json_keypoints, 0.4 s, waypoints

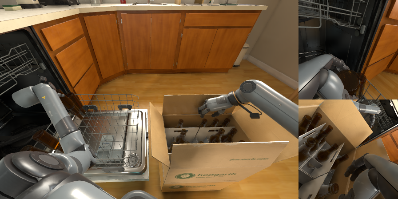R 615 -88 528, 24 8 -97, -32 95 0, 41, tips 17 17 123, 26 75 125, 6 75 124, -13 40 66. L 390 762 551, 71 5 -70, 10 -99 4, 50, tips 17 -14 124, 26 -78 125, 6 -82 124, -14 -43 56. Base. Head 24 42. Camera 127 34 993, 68 30 -67, 41 -91 0
{"right": {"points": [586.4, -98.0, 644.6, 624.3, -117.4, 528.3, 605.0, -59.3, 528.4], "thumb": [16.6, 17.5, 123.2], "index": [26.1, 75.1, 124.9], "middle": [5.6, 75.3, 124.1], "ring": [-13.1, 40.2, 66.4]}, "left": {"points": [304.8, 756.5, 635.3, 393.8, 727.5, 552.6, 386.6, 796.6, 549.8], "thumb": [17.3, -14.1, 123.7], "index": [26.4, -78.4, 124.8], "middle": [5.6, -82.0, 124.4], "ring": [-13.6, -42.9, 56.2]}, "base": [0.0, 0.0, 0.000], "head": [0.420, 0.732]}

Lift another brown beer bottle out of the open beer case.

{"right": {"points": [585.8, -98.2, 634.0, 624.0, -117.7, 517.8, 604.7, -59.1, 518.0], "index": [26.2, 75.1, 124.9], "ring": [-13.2, 40.0, 66.2]}, "left": {"points": [314.1, 776.3, 630.6, 391.2, 763.3, 535.6, 378.8, 816.4, 533.9], "thumb": [20.6, -47.2, 115.6], "index": [25.6, -64.0, 122.6], "middle": [5.6, -62.7, 120.2], "ring": [-13.4, -43.0, 56.2]}, "head": [0.417, 0.735]}
